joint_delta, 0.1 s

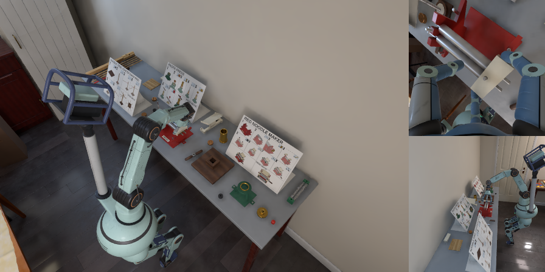R joints -13 19 91 29 57 86, 485 229 138, 0 46 -89, 2 -89 -46, 83, tips 0 -35 145, 53 25 147, -50 23 147. Torso joints 196. Base. Camera -186 -750 1396, 44 48 -76, 72 -69 -2

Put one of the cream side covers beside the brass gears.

R500500500500500500498t500484503i496501501m502503501 B500500500
